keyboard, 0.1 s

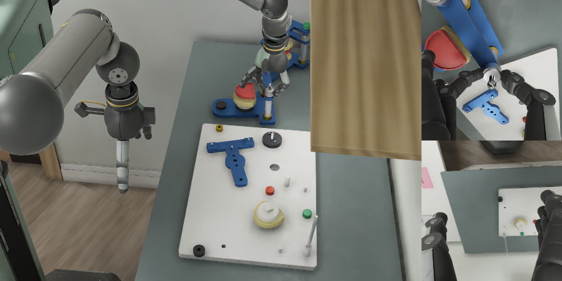R -163 844 822, 0 100 0, 9 0 100, 126, tips 0 -75 145, 23 74 147, 0 74 147, -23 74 147. L 171 1093 1344, -1 100 1, 84 1 -54, 20, tips 0 20 144, 23 -82 144, 0 -18 146, -23 -79 145. Base. Camera 1223, 0 70 72, 100 0 0

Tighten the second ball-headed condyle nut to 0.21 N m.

L> e8 x14
